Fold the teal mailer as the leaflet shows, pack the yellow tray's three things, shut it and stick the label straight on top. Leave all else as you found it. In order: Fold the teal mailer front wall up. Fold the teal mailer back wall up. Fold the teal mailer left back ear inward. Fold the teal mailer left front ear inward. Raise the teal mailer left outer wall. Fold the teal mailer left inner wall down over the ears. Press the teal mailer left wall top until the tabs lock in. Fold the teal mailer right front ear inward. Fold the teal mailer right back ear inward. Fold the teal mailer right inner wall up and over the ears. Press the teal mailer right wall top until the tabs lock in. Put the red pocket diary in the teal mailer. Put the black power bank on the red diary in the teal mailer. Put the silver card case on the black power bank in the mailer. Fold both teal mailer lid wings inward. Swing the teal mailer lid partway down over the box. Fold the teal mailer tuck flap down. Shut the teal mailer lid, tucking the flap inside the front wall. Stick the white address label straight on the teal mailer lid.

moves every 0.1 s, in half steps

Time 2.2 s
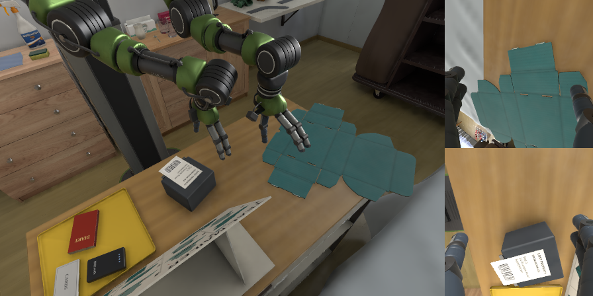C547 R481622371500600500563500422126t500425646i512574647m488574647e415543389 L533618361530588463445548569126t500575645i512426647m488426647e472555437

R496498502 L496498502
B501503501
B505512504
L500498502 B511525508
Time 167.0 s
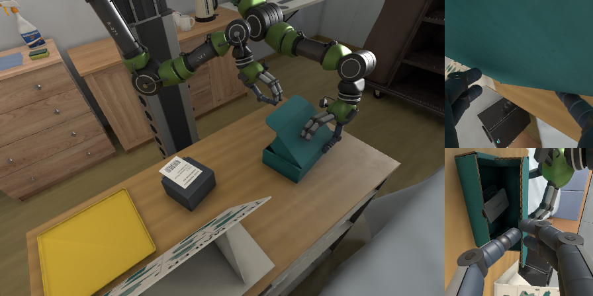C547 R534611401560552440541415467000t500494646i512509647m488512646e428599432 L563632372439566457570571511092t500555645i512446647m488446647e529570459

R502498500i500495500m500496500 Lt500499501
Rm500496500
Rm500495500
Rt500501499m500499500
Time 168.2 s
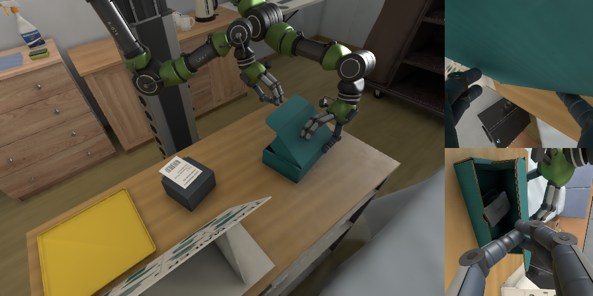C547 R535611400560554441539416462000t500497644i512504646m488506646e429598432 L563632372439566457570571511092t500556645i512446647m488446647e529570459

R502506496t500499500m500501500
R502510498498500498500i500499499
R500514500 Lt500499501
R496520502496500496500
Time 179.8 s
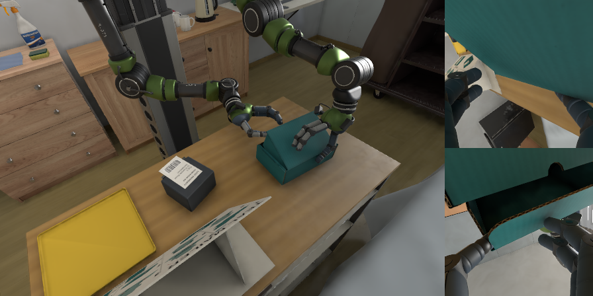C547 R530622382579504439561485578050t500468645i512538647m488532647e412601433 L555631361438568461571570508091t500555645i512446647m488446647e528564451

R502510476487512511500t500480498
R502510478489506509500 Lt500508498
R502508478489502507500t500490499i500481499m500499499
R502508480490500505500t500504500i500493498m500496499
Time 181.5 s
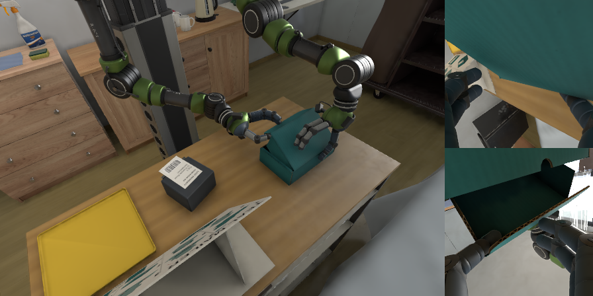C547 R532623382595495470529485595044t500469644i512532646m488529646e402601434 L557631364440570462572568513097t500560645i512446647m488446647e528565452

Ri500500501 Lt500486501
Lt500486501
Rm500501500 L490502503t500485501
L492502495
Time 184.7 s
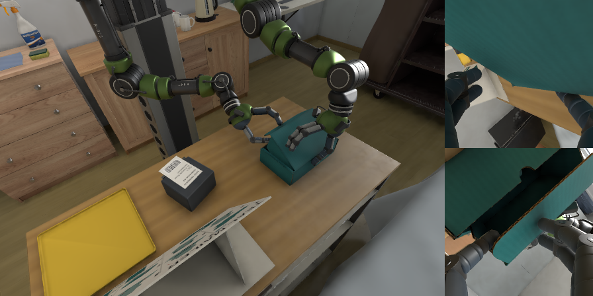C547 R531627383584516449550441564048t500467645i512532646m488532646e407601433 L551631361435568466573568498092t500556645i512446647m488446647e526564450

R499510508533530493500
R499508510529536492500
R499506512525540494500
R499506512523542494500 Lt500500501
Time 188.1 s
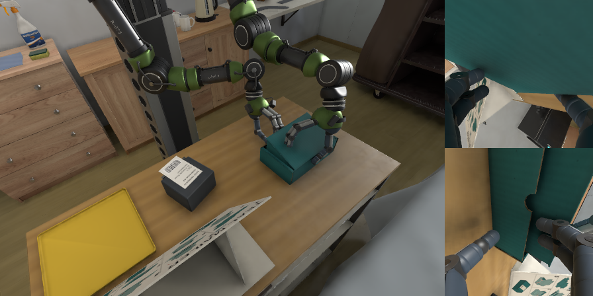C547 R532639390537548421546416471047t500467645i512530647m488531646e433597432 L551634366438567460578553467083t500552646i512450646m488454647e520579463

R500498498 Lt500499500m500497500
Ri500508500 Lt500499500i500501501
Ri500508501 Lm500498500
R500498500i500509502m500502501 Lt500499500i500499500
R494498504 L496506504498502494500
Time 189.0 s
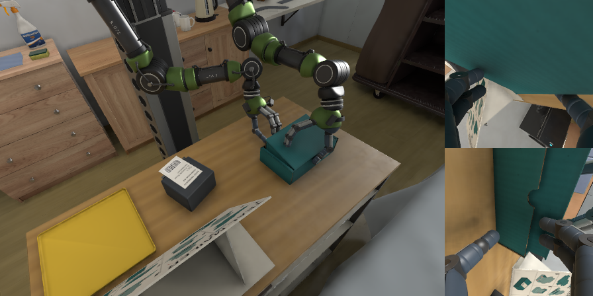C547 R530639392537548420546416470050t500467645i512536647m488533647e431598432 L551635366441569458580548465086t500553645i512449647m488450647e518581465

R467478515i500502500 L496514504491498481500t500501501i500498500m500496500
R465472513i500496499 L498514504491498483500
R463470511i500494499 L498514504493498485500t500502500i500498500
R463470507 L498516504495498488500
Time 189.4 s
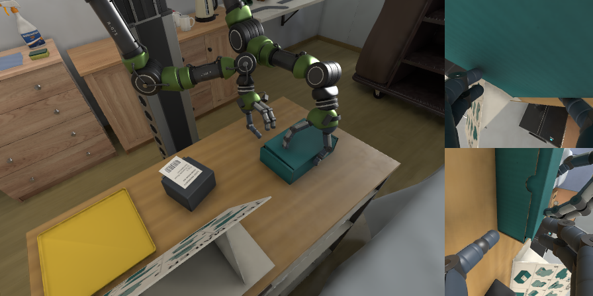C547 R525635394537549421546416470050t500467645i512535647m488532647e426599433 L551637366447572455585539464090t500554646i512447646m488447647e515584468

R466472503i500497500 L496518502t500501500i500498501
R474480500 L496514502i500499500
hold
Li500501500
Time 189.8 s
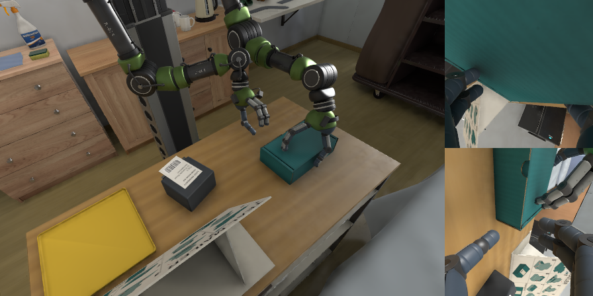C547 R520631394537549421546416470049t500467645i512533647m488532647e422600433 L551639366450573454586536464092t500555646i512444646m488447647e514585469

hold
Li500502501
Rt500501500i500499500m500498500 Li500503501
R483486483502494498500t500505500i500495500m500494500 L498486502t500491500i500511501m500508500
R459468455504484498500 L500460502t500489500i500513501m500511500
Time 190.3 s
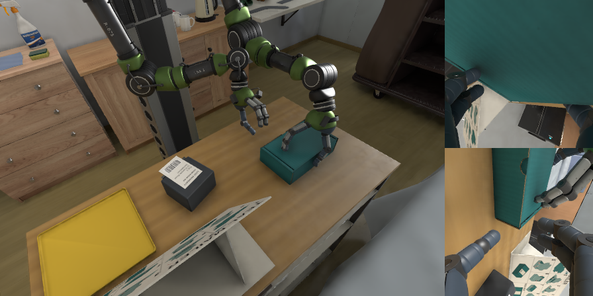C547 R520631394537549421546416470046t500468645i512531647m488530647e421600433 L551638367450573454586536464090t500554646i512445647m488448647e514585469

R434450425506474496500t500505500i500495500m500494500 L502436500500498498500t500489500i500512500m500511500
R415438409508466495500t500505500i500495500m500495500 L502422500502496498500t500502500i500511500m500511500
R403434404509462493500t500505500i500495500 L502426502508488501500i500511500m500512500
R395436403507458492500t500504499i500496499m500496499 L506438504514476503500i500512500m500512500
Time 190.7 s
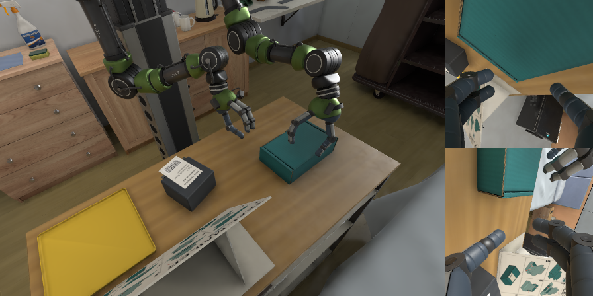C547 R506621378554552433549417475032t500475645i512524647m488523647e407601433 L552626367452574454587537468069t500550646i512462647m488464647e514585469

R389442407507456492500t500512496i500490497m500490497 L508452507522464504500i500512500m500512500
R384450415507456492500t500501500i500499500m500500499 L511462509528456504500i500513500m500512500
R382460424507456491500m500502501 L511466509532450507500t500496500i500503499m500503499
R377470436505456488500 L509468509534448507500t500482499i500509497m500509497
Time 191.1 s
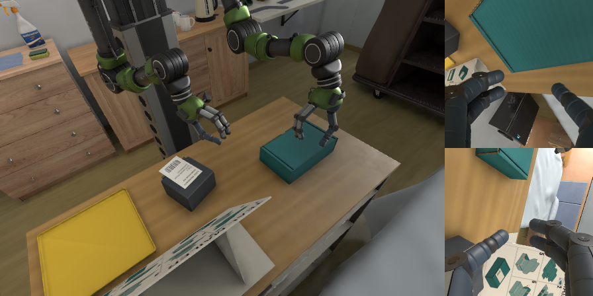C547 R490614366569552450550416482025t500479644i512521646m488521646e397600441 L554621368460579454591541493059t500551646i512474647m488475647e514584466

R376482450503458484500 L509470509534448507500t500493500i500504500m500503500
R374494464503462482500m500501500 L509470509534448505500t500489500
R375508478504466480500 L507476509528458504500t500488500i500501501m500500501
R378520492504468478500
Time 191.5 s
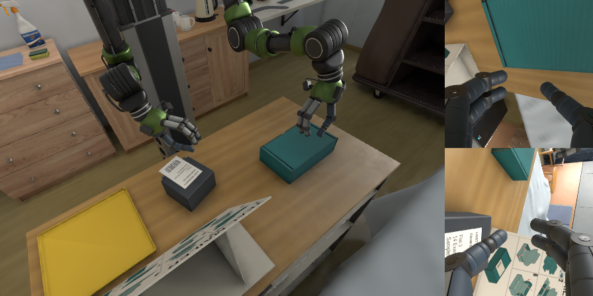C547 R467613359585544471544411491029t500477645i512523647m488523647e400599450 L556616369471587460586542529039t500533646i512477647m488477647e514579460

R381532507504474474500 L502492504t500488500
R386540519504478470500 Lt500491498i500508498m500508498
R393550532505484468500 Lt500481493i500517495m500517495
R399554538505488466500 Lt500497499i500502500m500502500
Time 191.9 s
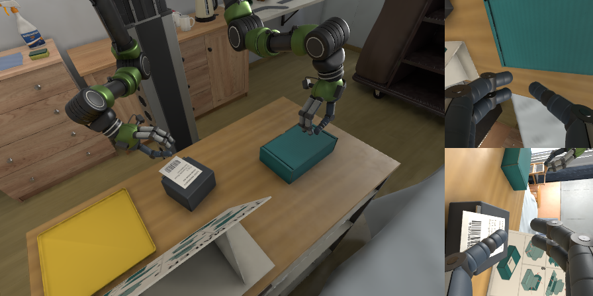C547 R449619362594530483529405493029t500477645i512523647m488523647e408598455 L556616369471587461585542532013t500517642i512487644m488487644e515578459

R408558545505492466500 Lt500502502i500494502m500494502
R418558548505494466500
R439546541502498474500
R464528525
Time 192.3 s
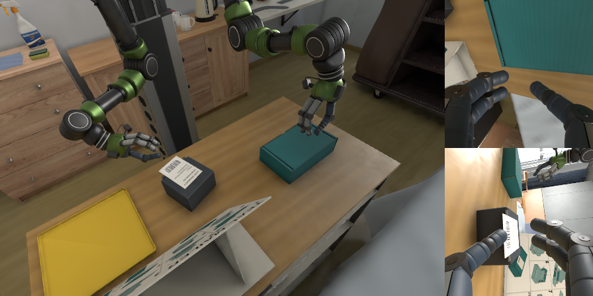C547 R436628369598513487511401491029t500477645i512523647m488523647e415598455 L556616369471587461585542532027t500523646i512479647m488479647e515578459

hold
hold
hold
R502502500i500499500m500499500
R513518489t500504500i500495500m500495500
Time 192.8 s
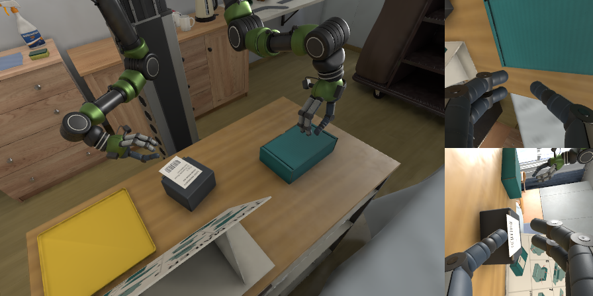C547 R436629369598512487511401492029t500477645i512523647m488523647e416598454 L556616369471587461585542532027t500523646i512478647m488478647e515578459

R528534478
R538538471t500504500i500495500m500495500
R541532469t500504500i500495500m500495500
R541518469500500500500t500504500i500495500m500495500
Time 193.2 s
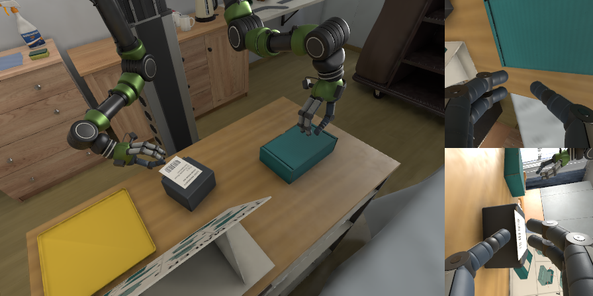C547 R441634365598512487510401492019t500481645i512517647m488517647e413599453 L556616369471587461585542532027t500523646i512478647m488478647e515578459

R536508473t500504500i500495500m500495500
R527500482t500504500i500495500m500495500
Rt500504500i500495500m500495500
R504498498t500504500i500495500m500495500
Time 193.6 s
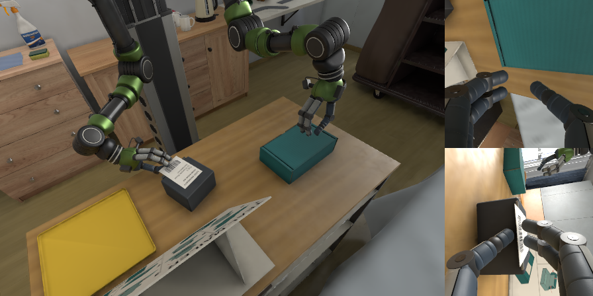C547 R446635361598512487511401491009t500486645i512511647m488512647e411599451 L556616369471587461585542532027t500523646i512478647m488478647e515578459

Rt500504500i500495500m500495500
Rt500504500i500495500m500494500
Rt500504501i500495500
Rt500504501m500499500
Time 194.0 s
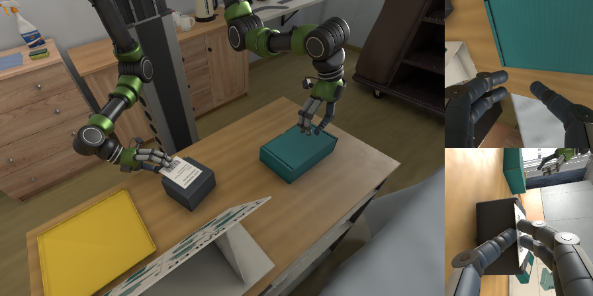C547 R446635361598512487511401492000t500490645i512506647m488507647e411599451 L556616369471587461585542532027t500523646i512478647m488478647e515578459

Rt500505500
Rt500503498i500497498m500495498
R502496502t500505497i500494497m500491497
R500482502i500493497
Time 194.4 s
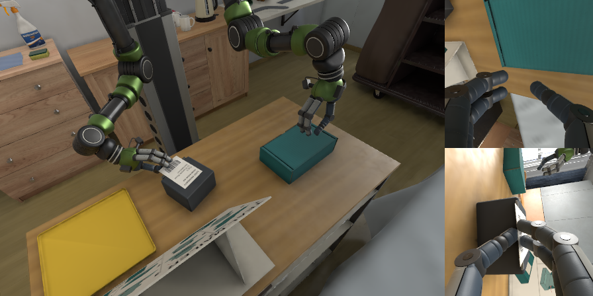C547 R446635361598512487511401492000t500491646i512505647m488507647e411599451 L556616369471587461585542532027t500523646i512478647m488478647e515578459

R496464504t500507497
R489442509
R485424513m500495498
R489412515
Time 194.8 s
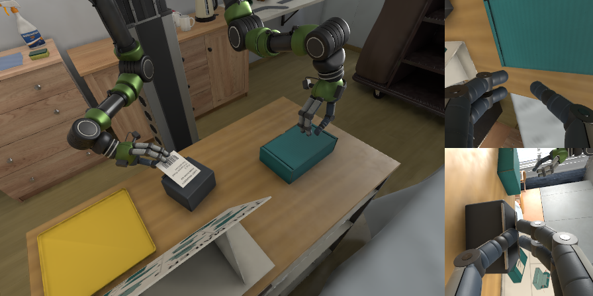C547 R445628362598512487511401492000t500491646i512505647m488505647e411599452 L556616369471587461585542532027t500523646i512478647m488478647e515578459

R505412510
R540426499500502500500
R577444486
R608460476500506500500
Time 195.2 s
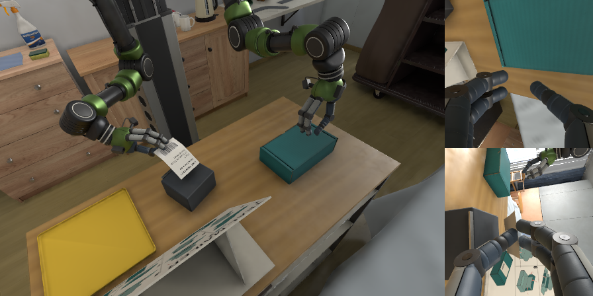C547 R450615362598512486511401491000t500491645i512505647m488505647e410599453 L556616369471587461585542532027t500523646i512478647m488478647e515578459

R627468472
R639474473500508500500
R642476475500508498500
R646480481502508500500
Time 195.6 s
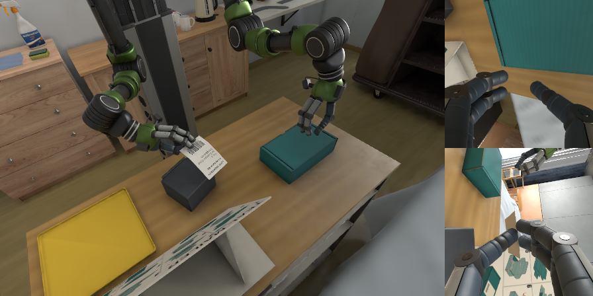C547 R468611357598513483511401491000t500491645i512505647m488505647e404599449 L556616369471587461585542532027t500523646i512478647m488478647e515578459

R645482487502508500500
R646488502500510500500
R643496517500510500500
R639510541500510500500
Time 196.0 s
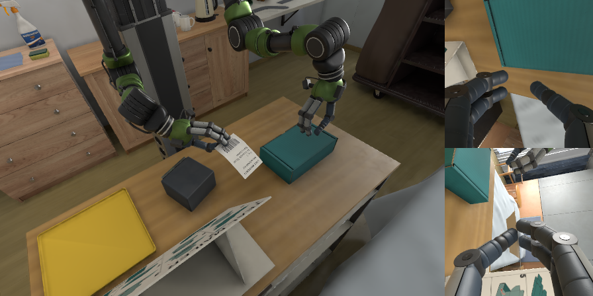C547 R492609355597513478511401489000t500491645i512505647m488505647e402601441 L556616369471587461585542532027t500523646i512478647m488478647e515578459

R632518559500512500500
R625528574500512500500
R620532584502512500500
R617534590502512502500
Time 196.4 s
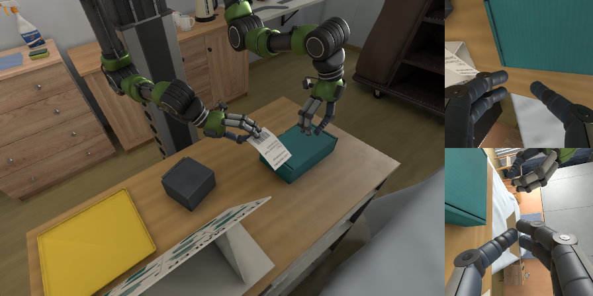C547 R514612364595513472510401488000t500491645i512505647m488505647e402601437 L556616369471587461585542532027t500523646i512478647m488478647e515578459

R615534591502512502500
R615536591500512502500
R610534587500512500500
R579524564500508500500
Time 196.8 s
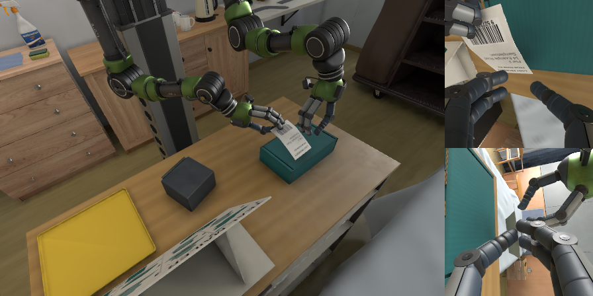C547 R536618380592514464510401487000t500491645i512505647m488505647e407601433 L556616369471587461585542532027t500523646i512478647m488478647e515578459

hold
hold
hold
hold
